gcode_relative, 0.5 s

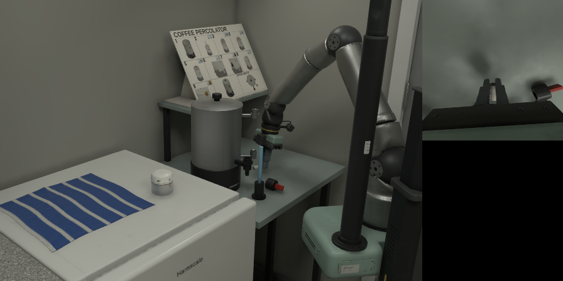R 473 236 43, -7 16 -98, -92 -39 0, 11. Base. Camera -1017 660 686, 93 -14 -34, -15 -99 1

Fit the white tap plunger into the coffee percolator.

G91 G1 X-2.6 Y-6.0 Z21.7 A-4.5 B-2.2 C3.3 S0.0
